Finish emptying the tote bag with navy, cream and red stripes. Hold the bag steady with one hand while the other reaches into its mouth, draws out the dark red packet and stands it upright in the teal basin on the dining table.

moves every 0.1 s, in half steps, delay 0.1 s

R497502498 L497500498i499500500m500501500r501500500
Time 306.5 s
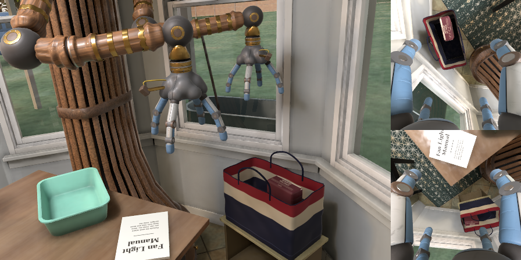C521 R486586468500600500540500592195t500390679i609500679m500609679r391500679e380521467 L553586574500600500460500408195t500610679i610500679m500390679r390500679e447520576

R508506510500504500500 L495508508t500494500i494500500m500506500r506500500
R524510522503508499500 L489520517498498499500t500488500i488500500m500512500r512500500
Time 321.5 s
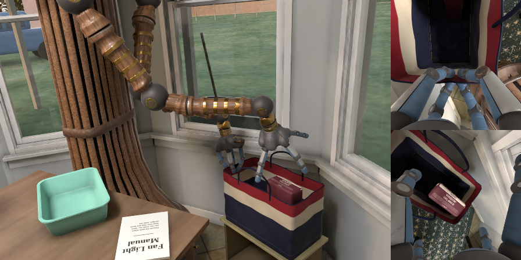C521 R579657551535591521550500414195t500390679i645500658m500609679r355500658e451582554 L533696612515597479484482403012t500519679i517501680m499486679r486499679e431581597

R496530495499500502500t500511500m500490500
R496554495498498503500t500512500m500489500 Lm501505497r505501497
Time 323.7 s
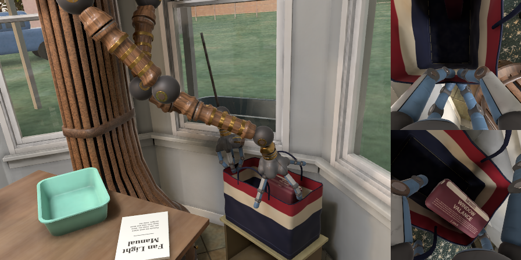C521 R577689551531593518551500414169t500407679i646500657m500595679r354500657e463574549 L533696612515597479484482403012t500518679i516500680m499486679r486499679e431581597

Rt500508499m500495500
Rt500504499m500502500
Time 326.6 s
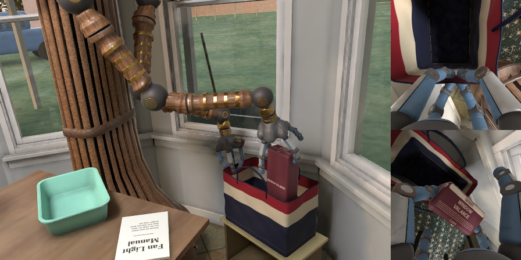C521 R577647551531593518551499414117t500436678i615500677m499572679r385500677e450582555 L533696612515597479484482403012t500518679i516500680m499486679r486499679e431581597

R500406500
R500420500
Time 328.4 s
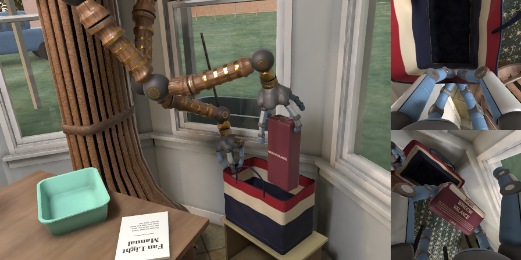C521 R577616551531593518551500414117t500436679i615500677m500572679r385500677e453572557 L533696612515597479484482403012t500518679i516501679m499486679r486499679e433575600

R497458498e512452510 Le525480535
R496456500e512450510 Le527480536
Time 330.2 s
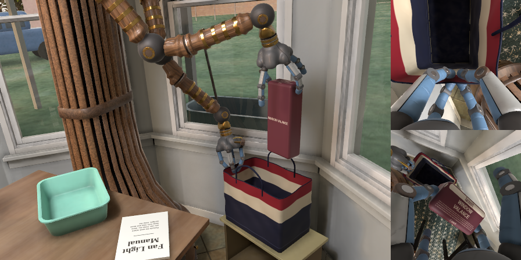C521 R577579551531593518551500414117t500436679i615500677m500572679r385500677e453535557 L533696612515597479484482403011t500517679i515501679m499487678r487500678e455547622

R497486498e514480511 Le523492517
hold
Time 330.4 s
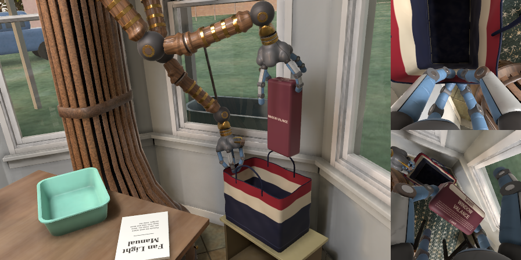C521 R577577551531593518551500414117t500436679i615500677m501572679r385500677e453533557 L533696612515597479484482403011t500517679i515501679m499487678r487500678e456545623

hold
hold
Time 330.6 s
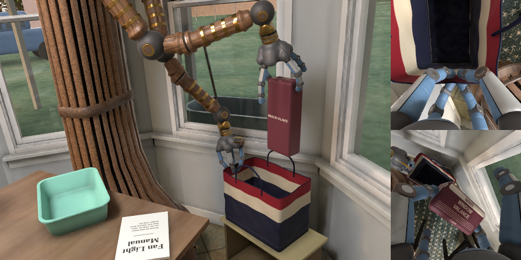C521 R577577551531593518551500414117t500436679i615500677m501572679r385500677e453533557 L533696613515597479484482403011t500517679i515501679m499487678r487499678e457545623

R480490487
R461486476
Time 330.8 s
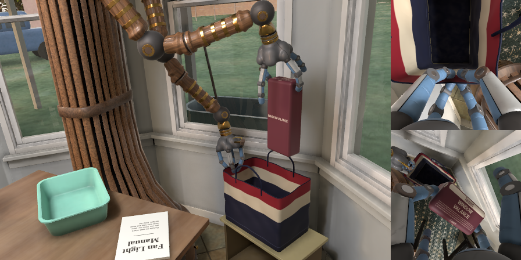C521 R577577551531593518551500414117t500436679i615500677m501572679r385500677e453533557 L533696613515597479484482403011t500517679i515501679m499487679r487499678e457545623

R444484462
R430482454500498500500
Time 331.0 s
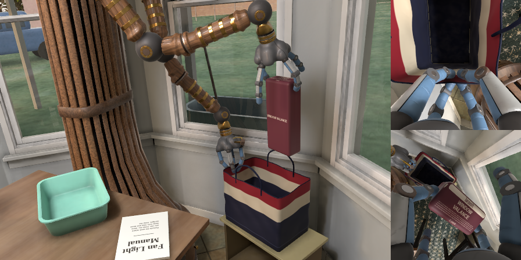C521 R573576549531593518551500414117t500436679i615500677m501572679r385500677e450535556 L533696613515597479484482403011t500517678i515501679m499487678r487499678e457545623

R418482446
R409480445500498500500
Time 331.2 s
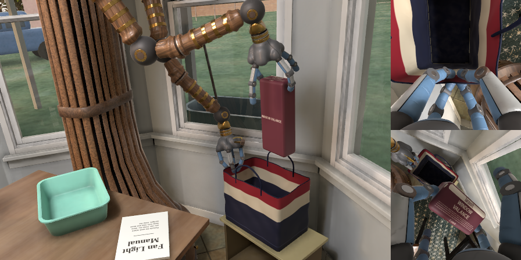C521 R566574544531593518551499414117t500436679i615500677m501572679r385500677e444538553 L533696613515597479484482403011t500517678i515500679m499487679r487499678e457545623

R404482446 Li493498496m502503498r504500498
R403482448502496501500 Lt499498499i494498497m502503499
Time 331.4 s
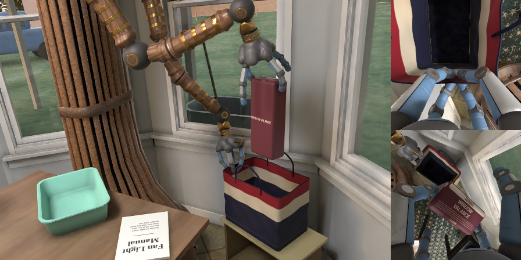C521 R556572538531593518552499415117t500436679i615500677m501572679r385500677e437541551 L533696612515597479484482403011t500517678i515500679m499486679r487499678e457545623

R403484451
R401486452502496501500
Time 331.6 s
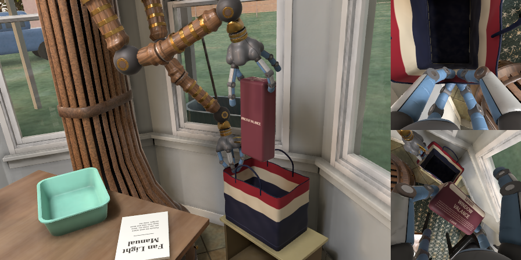C521 R545570532531593518553499415117t500436679i615500677m501572679r385500677e429544548 L533696612515597479484482403011t500517678i515500679m499486679r487499678e457545623

R398488455
R397488457502498501500
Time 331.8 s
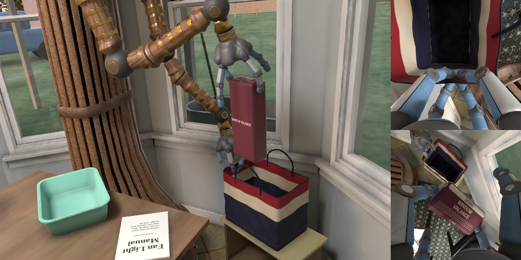C521 R535569528531593519554499416117t500436679i615500677m501572679r385500677e421547544 L533696613515597479484482403011t500517678i515500679m499486679r486499678e457545623

R397488457501496503500
R395490457501496503500
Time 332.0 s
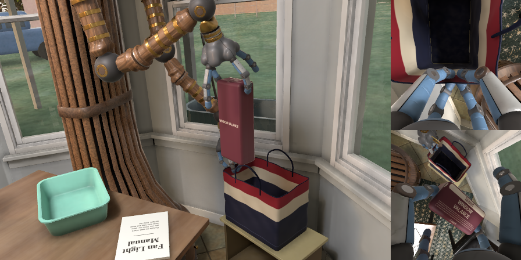C521 R524568523531593519555499416117t500436679i615500677m501572679r385500677e412549541 L533696613515597479484482403011t500517678i515500679m499486679r487499678e457545623

R395490460500496500500
R396492463500496500500m501467493
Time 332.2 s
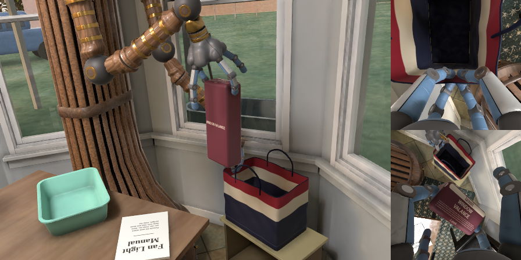C521 R512567519530593520556499417117t500436679i615500677m501572679r385500677e404550539 L533696612515597479484482403011t500517678i515500679m499486679r487499678e457545623

R395492464502496501500
R395492464502496501500e420492478
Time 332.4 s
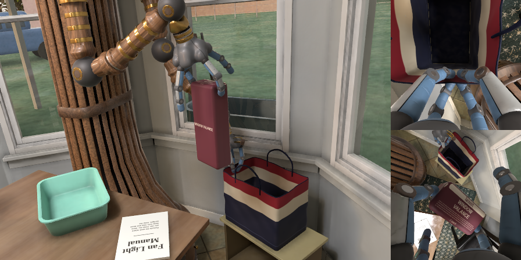C521 R501566515531593519557498418117t500436679i615500677m501572679r385500677e393550536 L533696612515597479484482403011t500517678i515500679m499486679r487499678e457545623

R394492466502496501500e415488477
R393494468502496501500e417486486
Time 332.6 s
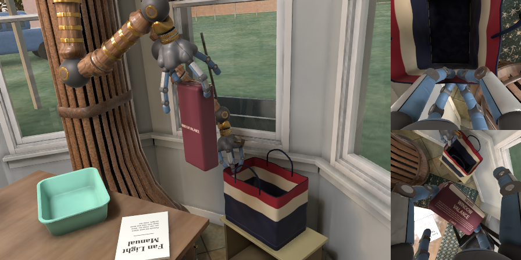C521 R489565512530593520558499419117t500436679i615500677m500572679r385500677e382549534 L533696612515597479484482403011t500517678i515500679m499486679r487499678e457545624

R394494469
R394494469500496500500
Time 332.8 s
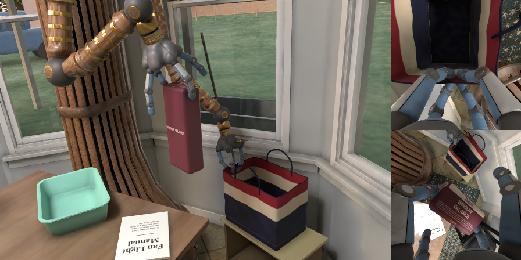C521 R477564508530593521559499419117t500436679i615500677m500572679r385500677e371547532 L533696612515597479484482403011t500517678i515500679m499486679r487499678e457545624

R393494471
R394494473502496501500
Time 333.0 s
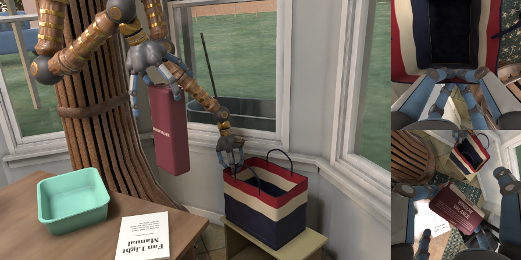C521 R466564505530593521560499420117t500436679i615500677m500572679r385500677e360544533 L533696612515597479484482403011t500517678i515500679m499486679r487499678e457545624

R394494473502496501500e415464511
R392496472501496503500
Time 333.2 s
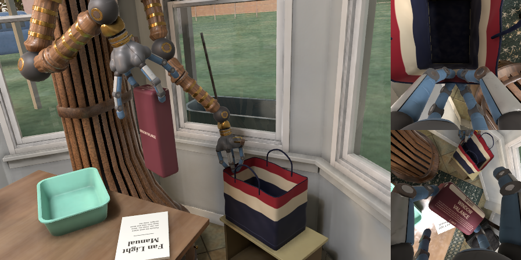C521 R454563503530593522561499421117t500436679i615500677m500572679r385500677e350540534 L533696612515597479484482403011t500517678i515500679m499486679r487499678e457545624

R391496474499496502500 Lt499499499m502504498
R394496476500496500500 Lt499499499
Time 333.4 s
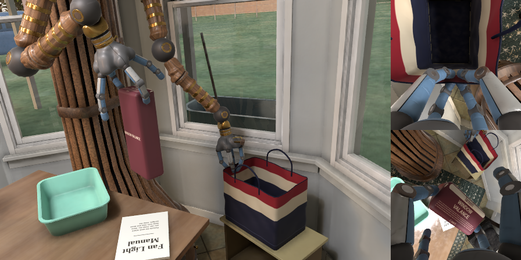C521 R442563500529593522562499422117t500436679i615500677m500572679r385500677e340535536 L533696613515597479484482403011t500517678i515500679m499486679r487499678e457545624

R393496478 Lt499499499
R393498478502498501500 Lt499498499r503501498
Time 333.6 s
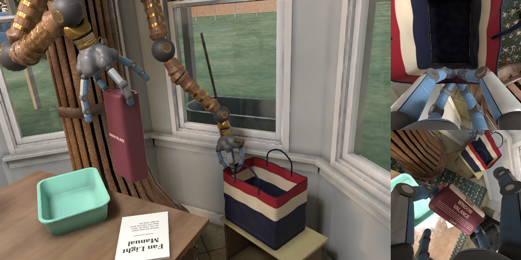C521 R430563498529593522563499423117t500436679i615500677m500572679r385500677e331530541 L533696612515597479484482403011t500517678i515500679m499486679r487499678e458545624

R392498477502496501500e434446546 Lt499498499
R391498478e437440548 Lt499498499
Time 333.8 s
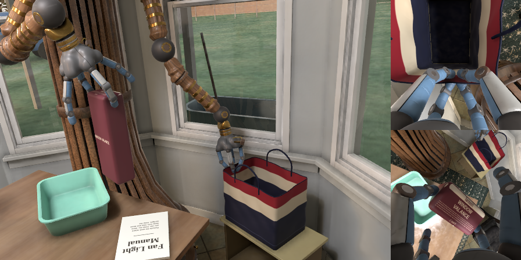C521 R418563496529593523564499423117t500436679i615500677m500572679r385500677e324525546 L533696613515597479484482403011t500517678i515500679m499486679r486499678e458545624

R391498478e444442555
R392498480500498500500e453446556
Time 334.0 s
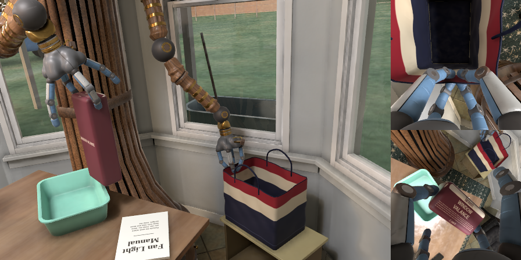C521 R406563494528593523565499424117t500436679i615500677m500572679r385500677e317518550 L533696613515597479484482403011t500517678i515500679m499486679r486499678e458545624

R402498483e461450554
R412498485
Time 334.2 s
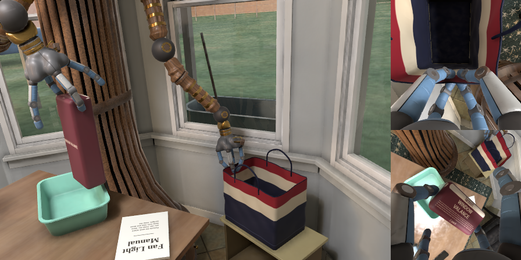C521 R395562492528593524565499424117t500436679i615500677m500572679r385500677e312513554 L533696612515597479484482403011t500517678i515500679m499486679r486499678e458545624

R430498487
R448498489499498502500
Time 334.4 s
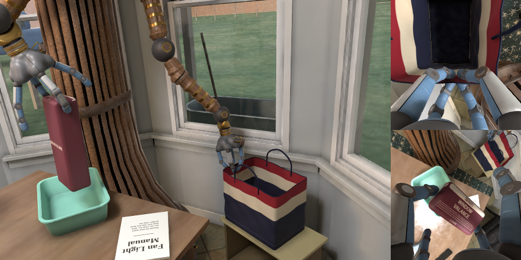C521 R385562491528593524566499425117t500436679i615500677m500572679r385500677e309509558 L533696612515597479484482403011t500517678i515500679m499486679r486499678e458545624

R472498492
hold
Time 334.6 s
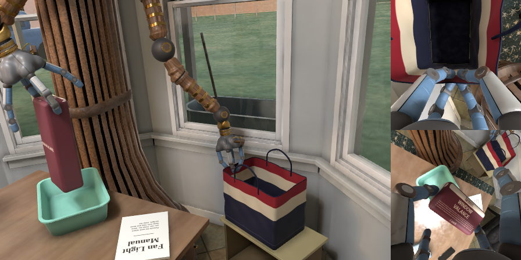C521 R379562490528593523566499425117t500436679i615500677m499572679r385500677e307506559 L533696613515597479484482403011t500517678i515500679m499486679r486499678e458545624

R497498498m504467493
hold
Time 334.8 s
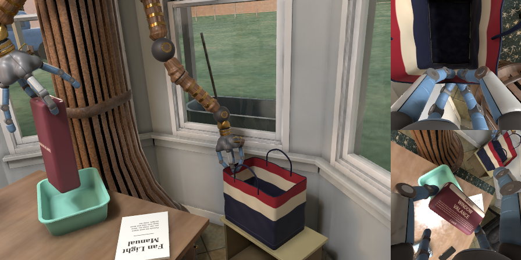C521 R378562490528593523566499425117t500436679i615500677m499572679r385500677e307506559 L533696613515597479484482403011t500517678i515500679m499486679r486499678e458545624

R498500496
R500514493
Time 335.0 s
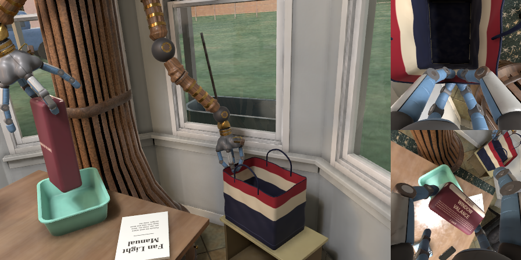C521 R378562490527593523566499425117t500436679i615500677m501572679r385500677e307506560 L533696612515597479484482403011t500517678i515500679m499486679r486499678e458545624

R501534491
R503554492 L498500499
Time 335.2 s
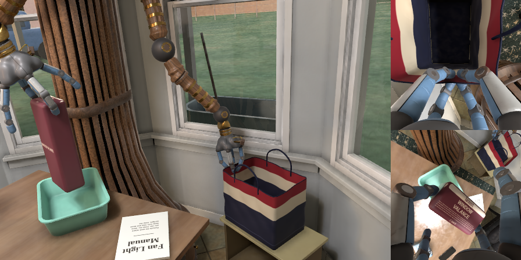C521 R378564489527593523566499425117t500436679i615500677m501572679r385500677e307506559 L533696613515597479484482403011t500517678i515500679m499486679r486499678e458545624

R501566491
R500564493 Lr504500498
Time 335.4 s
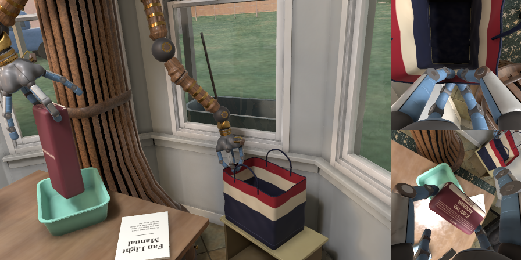C521 R379570489527593524566499425117t500436679i615500677m501572679r385500677e309508559 L533696613515597479484482403011t500517678i515500679m499486679r486499678e458545624

R498556496500500500500m501467493
R497540498
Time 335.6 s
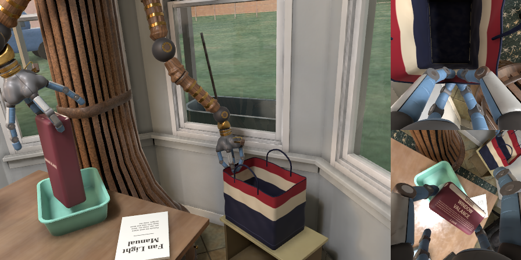C521 R380578488528593524566500425117t500436679i615500677m501572679r385500677e310510559 L533696613515597479484482403011t500517678i515500679m499486679r486499678e458545624

R497526498
R495518497
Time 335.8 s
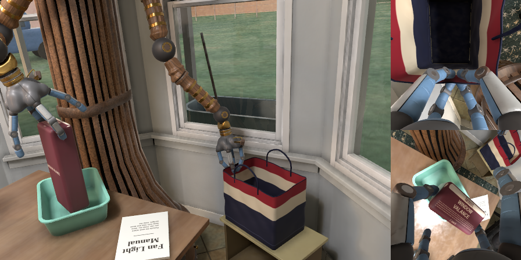C521 R380583488527593524566500425117t500436679i615500677m501572679r385500677e311511559 L533696613515597479484482403011t500517678i515500679m499486679r486499678e458545624

R495516497
R497516498
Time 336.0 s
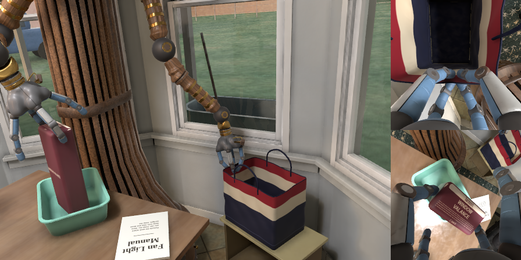C521 R380585488527593524566500425117t500436679i615500677m501572679r385500677e312512559 L533696613515597479484482403011t500517678i515500679m499486679r486499678e458545624

R497514498
R497506498
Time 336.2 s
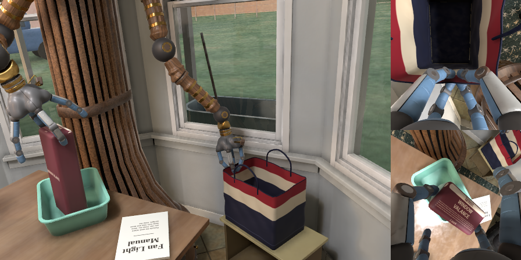C521 R379588488527593524566500425117t500436679i615500677m500572679r385500677e312512559 L533696613515597479484482403011t500517678i515500679m499486679r486499678e458545624

hold
hold
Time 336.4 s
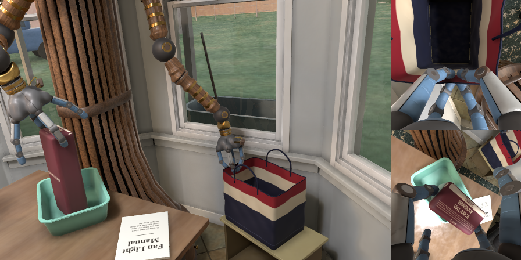C521 R379588488527593524566500425117t500436679i615500677m500572679r385500677e312512559 L533696613515597479484482403011t500517678i515500679m499486679r486499678e458545624

R498506496500500500500t500511498m501483498 Lt500499500i497499498m501502499r502500499
R498504496t500499500m500499500 L497496498t500501500i499500500m500501500r501500500
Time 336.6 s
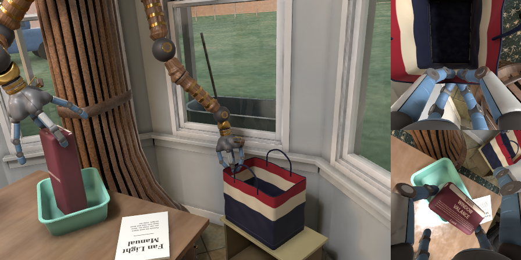C521 R380588488527593524566500425117t500436679i615500677m500572679r385500677e312512559 L533696613515597479484482403011t500517678i515500679m499486679r486499678e458545624

R497502498m500501500 L497486498i501500500m500499500r499500500
R497500498t500499500m500501500 L498474499t500502500i502500500m500498500r498500500
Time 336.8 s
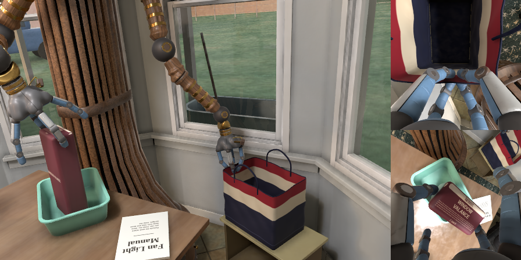C521 R380588488527593524566500425120t500433679i615500677m500573679r385500677e312512559 L533696613515597479484482403012t500518678i516501680m499486679r486499679e458545624

R497496498t500499500m500501500 L498466499t500502500i502499500m500497500r497500500
R497488498m501500500 L499458497t500503500i503499500m500497500r497500500
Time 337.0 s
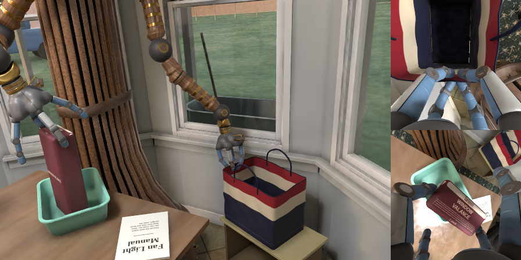C521 R380588488527593524566500425125t500431679i615500677m500576679r385500677e312512559 L533694613515597479484482403014t500519678i517501680m499485679r485499679e455545623

R497472498t500488501i513500494m501510500r487500494 L500442496t500508500i509500499m501488499r489501499e464494468
R497460498t500474500i517500491m501518499r483500491 L499428497t500513500i514500499m502481498r482501499e459488456
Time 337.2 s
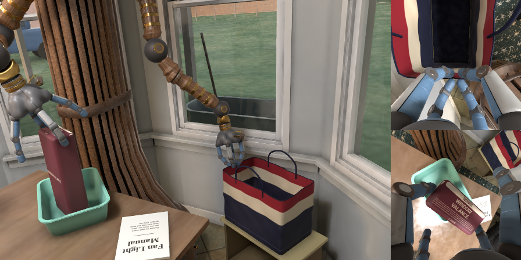C521 R380586488527593524566500425134t500427680i616500677m500581679r384500677e312512559 L533687613515597479484482403019t500521678i519500679m499482679r482499679e450544620

R497440498t500465497i517500490m501523498r483500490 L497430498t500513500i515500500m501482499r483501500e466486464
R495422497t500478499i516500489m500520499r484500489 L498440499t500507500m500490501r490501501e477490476
